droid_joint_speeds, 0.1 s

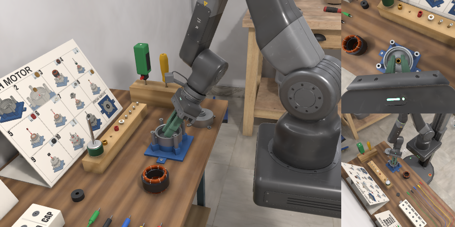R joints 24 39 118 92 28 42, 425 -42 59, 53 29 -80, 48 -88 0, 15. Torso joints 488. Camera 178 674 579, 27 -81 -52, -96 -27 -7

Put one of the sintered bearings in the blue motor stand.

[0.00, 0.00, 0.00, 0.00, 0.00, 0.00, 0.78, 0.000]
